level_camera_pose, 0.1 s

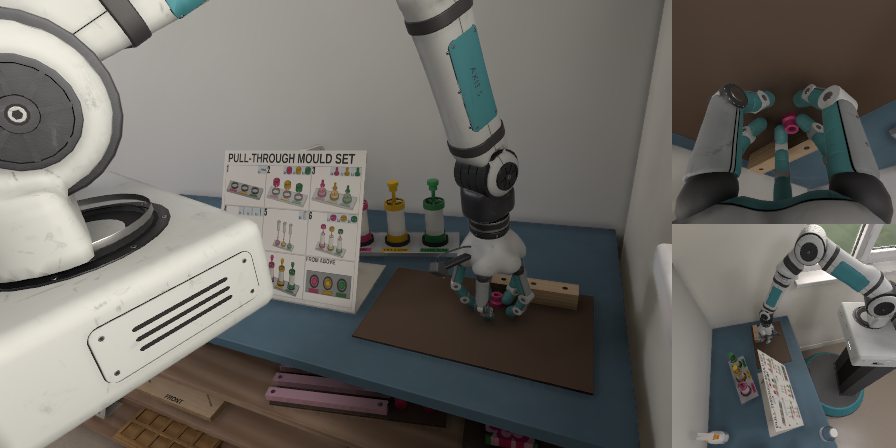R 212 470 612, 10 99 9, 55 -13 83, 35, tips 0 -32 146, 30 -9 147, 16 17 148, -16 15 147, -30 -10 147. Base. Camera 495, -6 42 90, 99 13 0
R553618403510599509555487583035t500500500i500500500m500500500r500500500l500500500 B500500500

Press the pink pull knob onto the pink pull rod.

R553618403510599509555488583020m488498496r510500497
